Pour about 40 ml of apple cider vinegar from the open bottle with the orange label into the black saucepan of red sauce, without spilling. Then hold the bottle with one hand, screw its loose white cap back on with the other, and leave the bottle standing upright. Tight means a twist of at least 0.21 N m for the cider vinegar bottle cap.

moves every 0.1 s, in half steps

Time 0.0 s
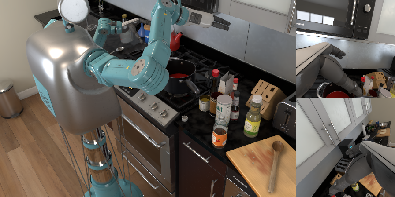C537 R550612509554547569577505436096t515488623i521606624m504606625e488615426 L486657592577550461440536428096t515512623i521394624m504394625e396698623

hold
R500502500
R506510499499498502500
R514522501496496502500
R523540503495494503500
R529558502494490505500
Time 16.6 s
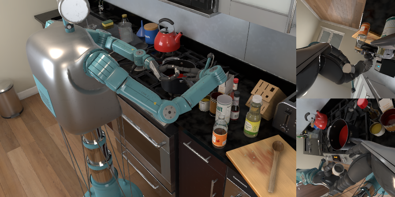C537 R526693549412503547532576557096t515488623i522606624m504606625e501691474 L518694553595479478510453588025t516476624i521436625m504436626e419677628

R519530434501520486500 L476502504492496504500
R511542417503530480500 L472498506484492508500i499514496m500510496
R503552406506536477500 L470494509475486513500
R494558401505538474500 L473488509464482517500
R492560400505540474500 L477484510456478521500
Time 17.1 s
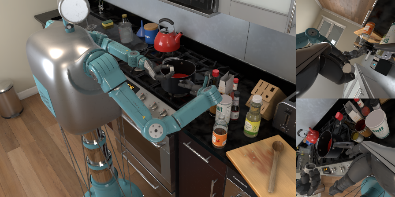C537 R529705529429516569560565547096t515488623i522606624m504606625e485697452 L511693555598485490505470595024t516476624i521436625m504436626e412681630

R494562401505542474500 L481480511450474522500e464548484
R498562402504542472500e377530465 L483478512449472523500e463550479
R504562407505544471500e382530489 L483478512449472523500t501476493i500515495m501511495e467548474
R509562411506546469500 L483478512449472523500t501477493i500514495m501510495e474542472
R514564414506548469500 L486478512449472523500
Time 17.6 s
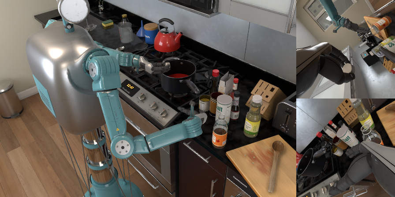C537 R531721505467526591588544520096t515488623i521606624m504606625e454705444 L507688560598508516483514598024t515476624i521436625m504437625e404692625

R516564418505550468500 L486478512449474523500t501478494
R525564428505550468500 L485478513449474523500t501477493
R536562441507550468500e458524554 L485476513447472522500
R552562459506548469500e489520547 L486476515449472523500
R567562473505546471500e516524561 L489476514449472523500t502476493
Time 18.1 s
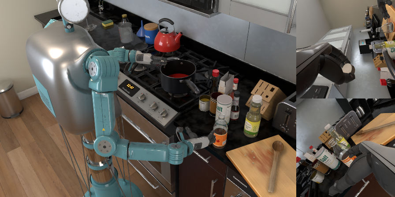C537 R541737487516523596597516480096t515488623i521606624m504606625e440711455 L502684563588539528454548575024t515476624i522437625m504437625e401701616

R571554490505542474500e540526579 L488476516449472523500t502477493i499512496
R568546500504536478500e550522585 L488478516449472523500t502476493i499513496
R553532506502526484500 L486478517449472523500t502477493i499512496
R538522507501516488500 L488478519449474523500t502476493i499513496
R519512505502508494500 L488476519449474523500t502477494e533494470
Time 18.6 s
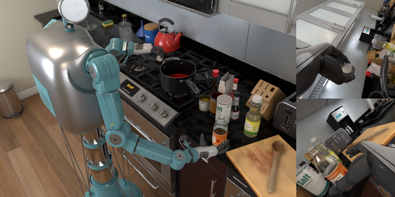C537 R557747485545515588589501454096t515488623i521606624m504606625e450715472 L498679568570568522429562534024t515476624i522436625m504437625e404705602

R508504503501504498500 L486478517450472525500t502476493e543478500
L487478520450472525500t502477494e548464520
L488478521448472525500e546460529
L488480521448472525500e541458532
L487482520450474525500e537456534
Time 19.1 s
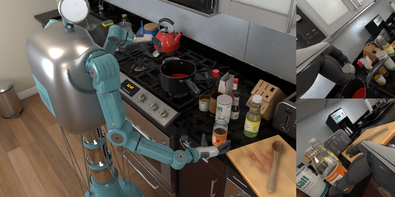C537 R558747486547514587588500452096t515488623i521606624m504606625e451715474 L494674572549587499414549487024t515476625i522436625m504437625e415697606

L487484520456476521500e529460535
L489486517461480518500e521464532
L493488512472484513500e514472524
L497492508481490511500e508480516
L498496503491494505500e504490508
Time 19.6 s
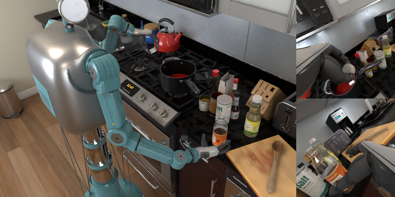C537 R558747486547514587588500452096t515488623i521606624m504606625e451715474 L491671575539590480412529462024t515476625i522436625m504437625e420689613

hold
hold
hold
hold
L500500500
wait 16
Lt503477493m500509497
hold
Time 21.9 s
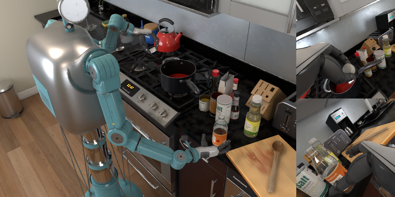C537 R558747486547514587588500452096t515488623i521606624m504606625e451715474 L491671575538590478412527460024t515476625i522436625m504437625e420689614

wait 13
Lt501478493m501510496
hold
hold
hold
hold
hold
hold
hold
hold
hold
hold
Lt500478494
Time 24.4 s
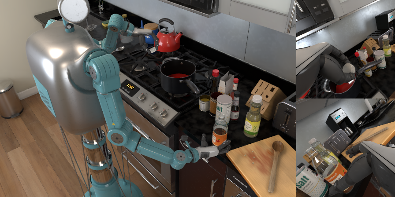C537 R558747486547514587588500452096t515488623i521606624m504606625e451715474 L491671575538590478412527460024t516476624i522436625m504437625e420689614

hold
R502500504
R505502509
R513504523
R520504533
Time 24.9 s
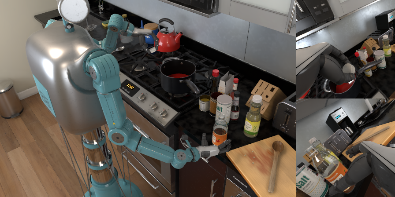C537 R559748488547514587588500452096t515488623i521606624m504606625e452715475 L491671575538590478412527460024t515476624i522436625m504437625e420689614

R526506545
R531508555498500499500
R530508556
R527506549
R522506537
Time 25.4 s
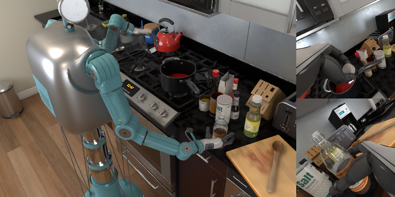C537 R566749500547514587588499453096t515488623i521606624m504606625e459715482 L491671575538590478412527460024t515476624i522436625m504437625e420689614

R516504525
R507502513
hold
hold
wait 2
Rt500508501i500493501m500496500
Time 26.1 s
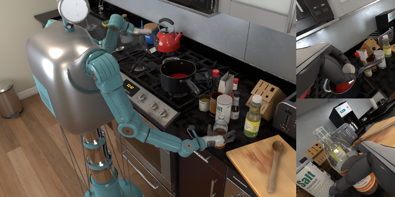C537 R568750504547514587588500452096t515488623i521606624m504606625e461714484 L491671575538590478412527460024t515476624i522436625m504437625e420689614

Rt500510501i500491501m500494500
Rt500509501i500492501m500494501
Rt500507500i500494500m500494500
Rt500507500i500495500m500494500
Rt500506500i500495500
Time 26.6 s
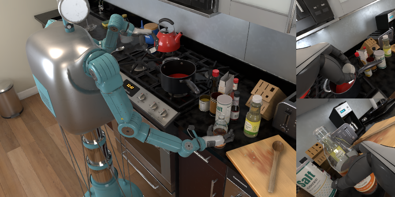C537 R568750504547514587588499452080t515501624i521594625m504597625e461714484 L491671575538590478412527460024t515476624i522436625m504437625e420689614

Rt500507500i500495500m500494500
Rt500507500i500495500m500495500
Rt500506500i500495500m500495500
Rt500505500i500495500m500495500
Rt500505500i500495500m500495500 Lt502477494
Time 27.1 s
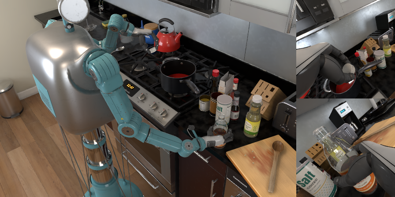C537 R568750504547514587588499452063t515510624i521586625m504590625e461714484 L491671575538590478412527460024t515476624i522436625m504437625e420689614

Rt500505500i500495500m500495500
Ri500495500m500495500
Rt500499500i500495500m500495500
Ri500495500m500495500
Ri500501500m500495500
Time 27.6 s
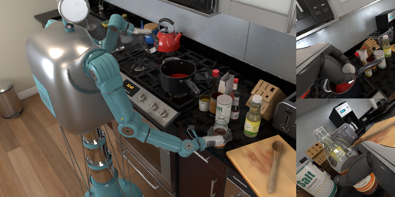C537 R568750504547514587588499452054t515512624i521580625m504582625e461714484 L491671575538590478412527460024t515476624i522436625m504437625e420689614

Rm500495500
Rm500495500
R500500500m500495500
Rm500495500
Rm500495500
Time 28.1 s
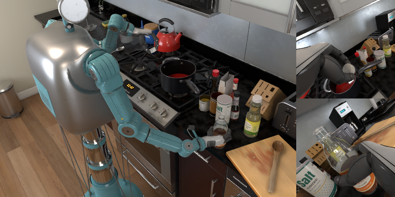C537 R568750504547514587588500452052t515511624i521582625m504575625e461714484 L491671575538590478412527460024t515476624i522436625m504437625e420689614

Rt500504500i500498500m500499500
Rt501513499i500492499m500498499
Rt501521497i499487498m500496498
Rt501521497i499488499m500493498
Rt501519497i500488499m500490498
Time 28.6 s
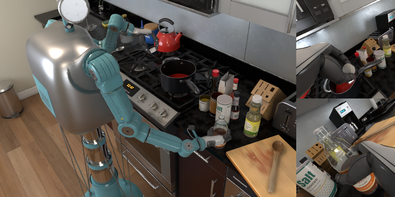C537 R568750504547514587588499452041t516519623i521576624m504573625e461714484 L491671575538590478412527460024t515476624i522436625m504437625e420689614

Ri500489499
R500494500
R502486501
R501474506
R498466509497498500500
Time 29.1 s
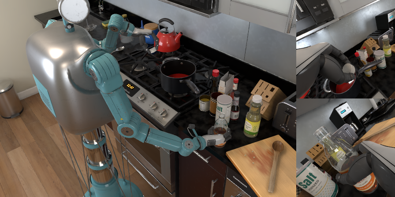C537 R569747504547514587588500452039t515519623i521574624m504572625e460715484 L491671575538590478412527460024t515476624i522436625m504437625e420689614

R496452515491498498500
R498438522487498495500e471504475
R497430533483496492500e473502453
R495426542479494491500e484498429
R492424549477494490500e492494438 Lt503477493i498513495
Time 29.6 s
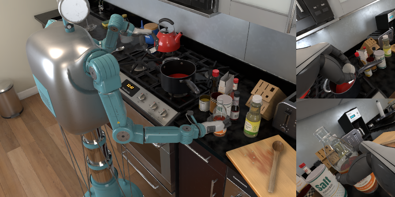C537 R568733511545523586589490456039t515519623i521574624m504572625e454715475 L491671575538590478412527460024t515476624i522436625m504437625e420689614

R491424554477494487500
R493426558475494486500
R495428565471494488500e500506558
R496434570473494489500e508502545
R498440574473494489500e516500535
